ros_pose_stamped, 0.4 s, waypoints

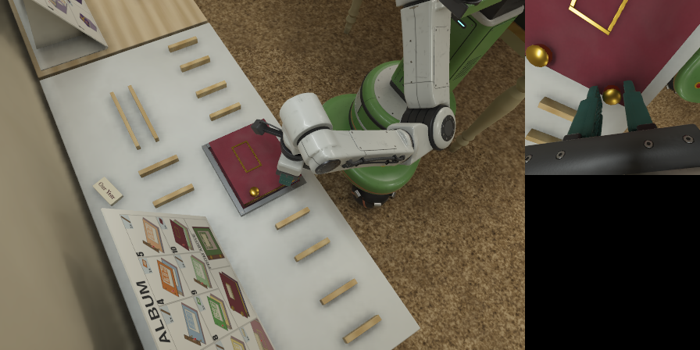R 702 192 54, 0 0 -100, -74 -67 0, 30. Base. Camera 966 440 773, -26 -34 -90, -87 50 6
pose: {position: {x: 0.7019, y: 0.1917, z: 0.0536}, orientation: {x: 0.913, y: -0.408, z: 0.002, w: 0.001}}
gripper: {position: 0.0301}
base: {forward: 0.0000, left: 0.0000, turn_left: 0.000}

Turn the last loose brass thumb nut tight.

pose: {position: {x: 0.7021, y: 0.1921, z: 0.0533}, orientation: {x: 0.913, y: -0.407, z: 0.002, w: 0.000}}
gripper: {position: 0.0000}
base: {forward: 0.0005, left: -0.0001, turn_left: 0.000}
